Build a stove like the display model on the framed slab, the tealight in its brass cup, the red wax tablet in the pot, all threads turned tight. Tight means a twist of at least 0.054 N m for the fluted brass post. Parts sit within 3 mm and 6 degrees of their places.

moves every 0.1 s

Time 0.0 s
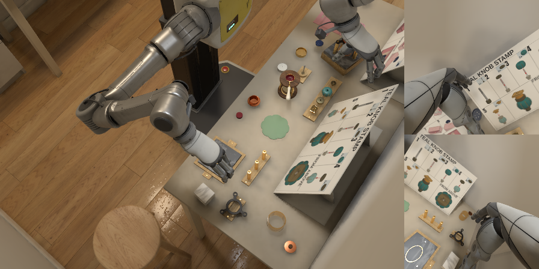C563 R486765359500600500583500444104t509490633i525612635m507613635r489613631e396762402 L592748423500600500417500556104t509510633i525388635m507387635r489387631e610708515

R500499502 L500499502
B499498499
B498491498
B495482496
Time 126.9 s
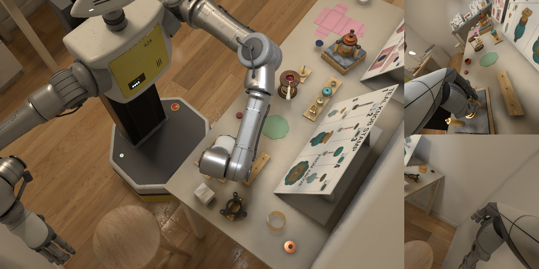C563 R378765306500600500572500430104t509490633i525612635m507613635r489613631e297762363 L498808379499600499464499407003t517461634i525441635m506441635r489453560e522727425

L501499502500556499500t500486495e488474498
L501499502500556499500t500487496
L501499502500556499500t500487496
L501499502500556499500t500486495
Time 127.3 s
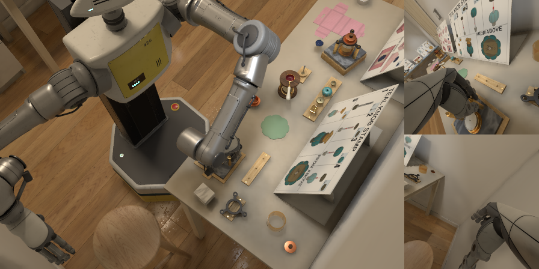C563 R378765306500600500572500430104t509490633i525612635m507613635r489613631e297762363 L498808379499600500407499463004t517461634i525441635m506442635r489453560e520716427

L501499502500556499500t500486495m500505498
L501499501500556500500t500486495m500504498
L501499501500556500500t500486495e519483529
L501499502499556500500t500486496
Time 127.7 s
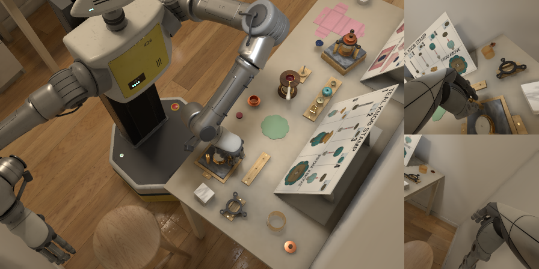C563 R378765306500600500572500430104t509490633i525612635m507613635r489613631e297762363 L498808379500600501406500533004t517461634i525442635m506442635r489453560e526708436

L501499502499556500500t500486496
L501499502500556501500t500485495e529495542
L501499502500555501500t500486495i499505498
L501499502500554501500t500486495e520497537
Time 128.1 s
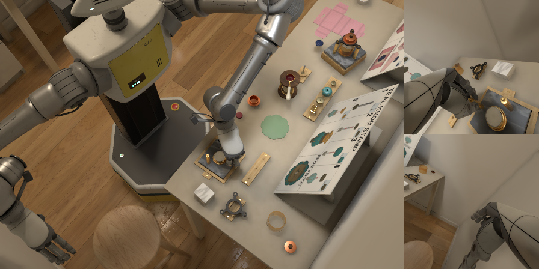C563 R378765306500600500572500430104t509490633i525612635m507613635r489613631e297762363 L498808379501600502469499595003t517460634i525441635m506441635r489453560e537705452

L501500502500550502500t499490497i499504499m500504498e506488524
L501499501499538502500t500497499i500502499m500502499e498486511
L501498500498525502500t500502501i500501500m500501500
Li499500500m500500499e499498501
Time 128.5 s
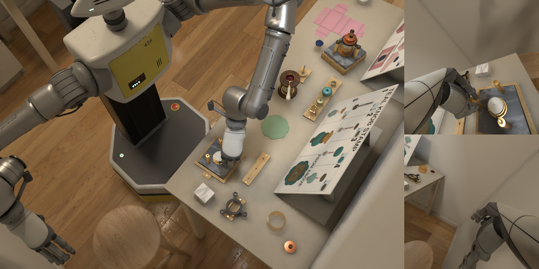C563 R378765306500600500572500430104t509490633i525612635m507613635r489613631e297762363 L498808379501600501517498599005t517461634i526440635m506440635r489453560e538701459

L501499500499499501500t500501500i499499500m500499500
L500499501499491501500t500501500
L499500502500485501500t500503499i500498499m500497500e500502496
L500500502501471500500t499507499i500492499m500492500r500501503
